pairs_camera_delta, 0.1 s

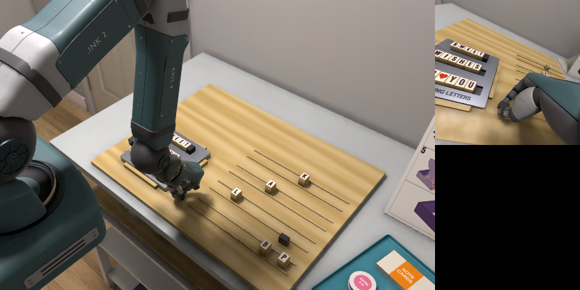R -90 112 1045, -25 63 74, 85 -22 47, 2, tips 14 34 125, 16 59 125, 6 44 71. Base. Camera 1627, -1 -74 -68

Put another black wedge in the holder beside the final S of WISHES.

position x=+0 y=+3 z=+1 rotation rx=+6.7 ry=+6.0 rz=+10.3 grip=-2 thumb thumb_x=+1 thumb_y=+4 thumb_z=-1 index index_x=+0 index_y=-2 index_z=-1 middle middle_x=+0 middle_y=+0 middle_z=+0 | base forward=+0 left=+0 turn_left=+0.0
